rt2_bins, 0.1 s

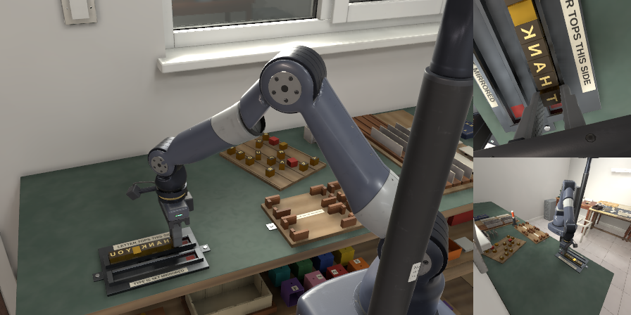R 415 362 36, 0 -1 -100, 100 1 0, 23. Base. Camera -387 526 728, 80 -32 -50, -36 -93 1

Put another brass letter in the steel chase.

0 128 129 128 128 128 128 255 128 128 128
